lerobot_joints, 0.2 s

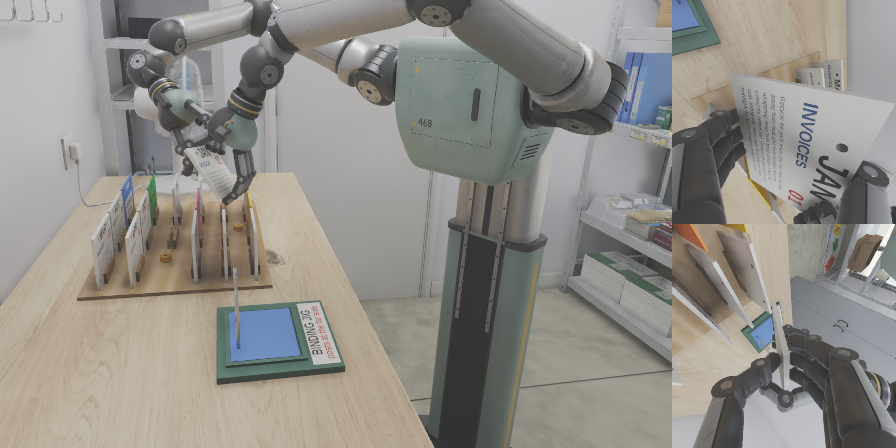R joints -38 119 28 93 -42 71 7, 499 -307 255, -12 79 -60, -61 42 68, 6, tips 0 -12 145, 23 13 146, 0 11 147, -23 11 147. L joints 119 -13 -107 80 -53 12 -42, 533 -249 210, 30 -33 -90, 52 -73 44, 78, tips 0 46 145, 23 -49 146, 0 -50 147, -23 -50 147. Torso joints 774. Base. Camera 1026 614 485, -65 -68 -34, -73 68 3
{"right_j1.pos": -38.2, "right_j2.pos": 118.7, "right_j3.pos": 28.4, "right_j4.pos": 93.3, "right_j5.pos": -41.7, "right_j6.pos": 70.6, "right_j7.pos": 7.5, "right_grip.pos": 5, "right_thumb_x.pos": 0.0, "right_thumb_y.pos": -12.3, "right_thumb_z.pos": 145.1, "right_index_x.pos": 23.0, "right_index_y.pos": 13.2, "right_index_z.pos": 146.4, "right_middle_x.pos": 0.0, "right_middle_y.pos": 11.3, "right_middle_z.pos": 146.6, "right_ring_x.pos": -23.0, "right_ring_y.pos": 11.0, "right_ring_z.pos": 146.7, "left_j1.pos": 119.4, "left_j2.pos": -13.1, "left_j3.pos": -107.3, "left_j4.pos": 79.8, "left_j5.pos": -52.6, "left_j6.pos": 11.8, "left_j7.pos": -42.5, "left_grip.pos": 62, "left_thumb_x.pos": 0.0, "left_thumb_y.pos": 45.8, "left_thumb_z.pos": 145.0, "left_index_x.pos": 23.0, "left_index_y.pos": -49.4, "left_index_z.pos": 146.3, "left_middle_x.pos": 0.0, "left_middle_y.pos": -49.6, "left_middle_z.pos": 146.6, "left_ring_x.pos": -23.0, "left_ring_y.pos": -50.1, "left_ring_z.pos": 146.6, "t1.pos": 774.0, "forward.pos": 0.0, "left.pos": 0.0, "turn_left.pos": 0.0}

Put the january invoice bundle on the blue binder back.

{"right_j1.pos": -38.2, "right_j2.pos": 118.7, "right_j3.pos": 28.5, "right_j4.pos": 93.3, "right_j5.pos": -41.7, "right_j6.pos": 70.6, "right_j7.pos": 7.5, "right_grip.pos": 0, "right_thumb_x.pos": 0.0, "right_thumb_y.pos": -11.5, "right_thumb_z.pos": 144.3, "right_index_x.pos": 23.0, "right_index_y.pos": 8.1, "right_index_z.pos": 146.4, "right_middle_x.pos": 0.0, "right_middle_y.pos": 9.3, "right_middle_z.pos": 146.7, "right_ring_x.pos": -23.0, "right_ring_y.pos": 9.2, "right_ring_z.pos": 146.9, "left_j1.pos": 119.4, "left_j2.pos": -13.0, "left_j3.pos": -107.3, "left_j4.pos": 79.8, "left_j5.pos": -52.5, "left_j6.pos": 11.9, "left_j7.pos": -42.5, "left_grip.pos": 50, "left_thumb_x.pos": 0.0, "left_thumb_y.pos": 42.3, "left_thumb_z.pos": 145.3, "left_index_x.pos": 23.0, "left_index_y.pos": -44.7, "left_index_z.pos": 146.2, "left_middle_x.pos": 0.0, "left_middle_y.pos": -43.3, "left_middle_z.pos": 146.6, "left_ring_x.pos": -23.0, "left_ring_y.pos": -43.8, "left_ring_z.pos": 146.6, "t1.pos": 774.0, "forward.pos": 0.0, "left.pos": 0.1, "turn_left.pos": 0.0}
